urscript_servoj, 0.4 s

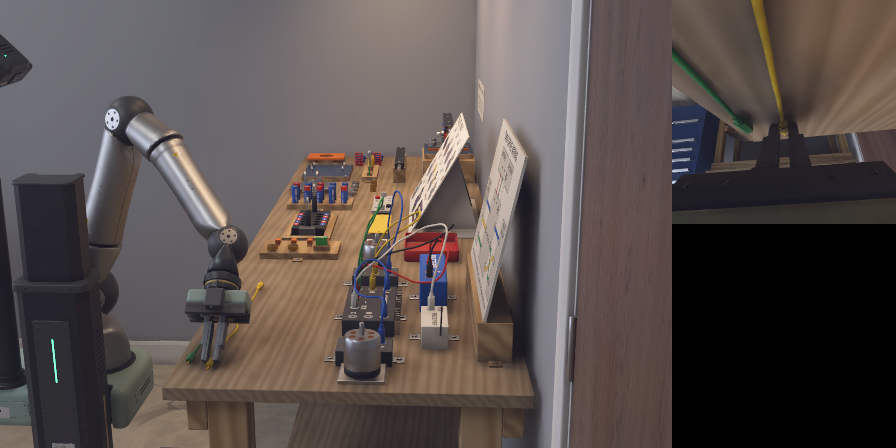R joints 66 13 -55 125 -52 37 -77, -288 -334 18, -71 2 -71, -4 -100 0, 10. Torso joints 329. Base. Camera -1801 -705 670, 96 9 -26, 9 -100 -2
servoj([1.1600, 0.2237, -0.9642, 2.1744, -0.9095, 0.6510, -1.3432])
rq_move(233)
set_torso([0.329])
set_base([0.000, 0.000, 0.0000])

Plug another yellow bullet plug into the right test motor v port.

servoj([1.1736, 0.1754, -0.9516, 2.1331, -0.8360, 0.7024, -1.3950])
rq_move(254)
